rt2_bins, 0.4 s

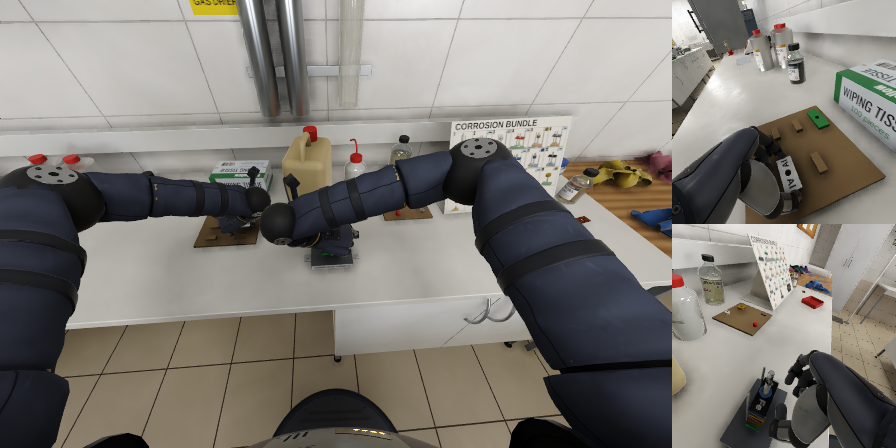R 495 -10 102, 37 3 -93, 9 -100 0, 16, tips 17 25 106, 17 69 108, 6 43 74, -10 40 66, -21 39 60. L 641 294 24, 41 2 -91, 5 -100 0, 30, tips 15 -15 124, 14 -76 125, 7 -45 66, -10 -42 58, -21 -40 52. Base. Camera 130 -1 561, 68 -2 -73, -3 -100 0

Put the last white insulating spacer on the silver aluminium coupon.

0 132 93 119 128 128 182 213 128 128 128 128 128 128 128 128 128 128 128 128 128 128 128 123 119 148 128 128 128 215 128 128 128 128 128 128 128 128 128 128 128 128 128 128 128 128 128 128
